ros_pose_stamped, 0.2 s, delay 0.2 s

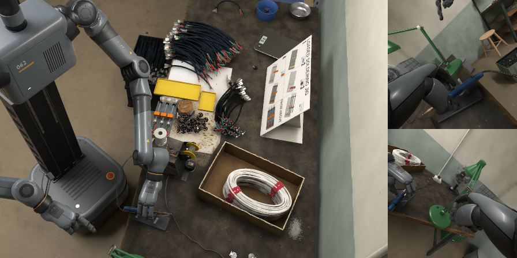R 519 -267 959, 27 5 -96, 94 19 27, 0, tips 35 77 94, 30 110 121, 6 40 64, -13 37 60. L 605 -34 802, 19 -25 -95, -42 85 -31, 35, tips 17 -21 123, 26 -72 125, 6 -73 125, -15 -73 121. Base. Camera 1079 -409 2322, -32 44 -84, 76 64 4
right_pose: {position: {x: 0.5192, y: -0.2671, z: 0.9589}, orientation: {x: 0.629, y: 0.765, z: 0.105, w: 0.088}}
right_gripper: {position: 0.0000}
right_thumb: {thumb_x: 0.0355, thumb_y: 0.0773, thumb_z: 0.0944}
right_index: {index_x: 0.0295, index_y: 0.1099, index_z: 0.1209}
right_middle: {middle_x: 0.0056, middle_y: 0.0403, middle_z: 0.0642}
right_ring: {ring_x: -0.0130, ring_y: 0.0374, ring_z: 0.0596}
left_pose: {position: {x: 0.6051, y: -0.0343, z: 0.8016}, orientation: {x: -0.227, y: 0.961, z: -0.146, w: 0.063}}
left_gripper: {position: 0.0351}
left_thumb: {thumb_x: 0.0170, thumb_y: -0.0208, thumb_z: 0.1235}
left_index: {index_x: 0.0258, index_y: -0.0723, index_z: 0.1249}
left_middle: {middle_x: 0.0056, middle_y: -0.0725, middle_z: 0.1247}
left_ring: {ring_x: -0.0149, ring_y: -0.0729, ring_z: 0.1207}
base: {forward: 0.0000, left: 0.0000, turn_left: 0.000}

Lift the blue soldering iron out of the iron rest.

right_pose: {position: {x: 0.5193, y: -0.2672, z: 0.9589}, orientation: {x: 0.630, y: 0.765, z: 0.105, w: 0.088}}
right_thumb: {thumb_x: 0.0352, thumb_y: 0.0775, thumb_z: 0.0948}
right_index: {index_x: 0.0295, index_y: 0.1093, index_z: 0.1205}
right_middle: {middle_x: 0.0056, middle_y: 0.0407, middle_z: 0.0647}
right_ring: {ring_x: -0.0128, ring_y: 0.0371, ring_z: 0.0596}
left_pose: {position: {x: 0.6018, y: -0.0344, z: 0.8038}, orientation: {x: -0.241, y: 0.957, z: -0.142, w: 0.080}}
left_gripper: {position: 0.0355}
left_thumb: {thumb_x: 0.0170, thumb_y: -0.0207, thumb_z: 0.1232}
left_index: {index_x: 0.0254, index_y: -0.0723, index_z: 0.1249}
left_middle: {middle_x: 0.0056, middle_y: -0.0721, middle_z: 0.1245}
left_ring: {ring_x: -0.0151, ring_y: -0.0732, ring_z: 0.1206}
